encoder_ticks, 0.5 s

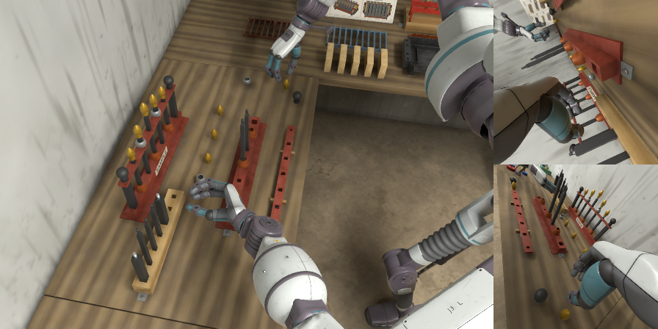R joints 34 119 -62 105 13 24 72, 409 -702 115, 0 0 -100, 93 38 0, 34, tips 21 31 153, 33 85 155, 9 85 155. L joints 101 25 -108 100 -43 -25 37, 763 -194 118, 92 -33 -19, 34 94 0, 25, tips 21 -35 154, 34 -80 154, 9 -81 155. Torso joints 452. Camera 724 554 1172, -9 -63 -77, -99 15 0
2437,3403,1337,3240,2191,2324,2873,34,21,31,153,33,85,155,9,85,155,3196,2334,822,3183,1554,1760,2472,25,21,-35,154,34,-80,154,9,-81,155,452

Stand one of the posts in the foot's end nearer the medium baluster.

2436,3403,1337,3241,2190,2323,2873,34,21,31,153,33,85,155,9,86,155,3149,2320,910,3056,1458,1880,2538,25,21,-35,154,34,-79,154,9,-81,155,452
